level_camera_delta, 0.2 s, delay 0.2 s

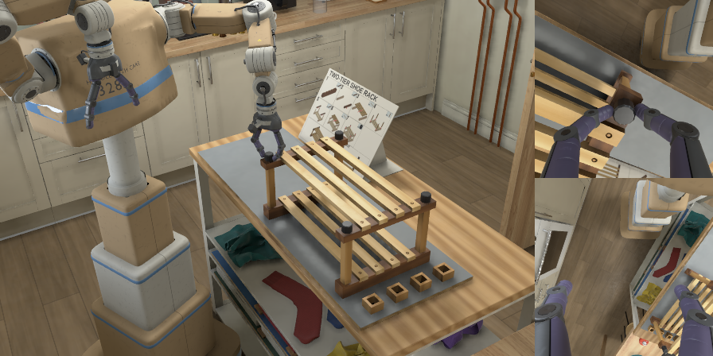R -412 635 1359, 0 100 0, 61 0 80, 126, tips 0 -74 146, 0 74 147. L -41 921 1610, 0 100 0, -85 0 53, 25, tips 0 21 146, 0 -20 147. Base. Camera 1161, -3 53 85, 100 5 0

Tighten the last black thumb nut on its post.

R500500500500500500500i500500500 L500500500500522499481t500476488i500534482 B500500500
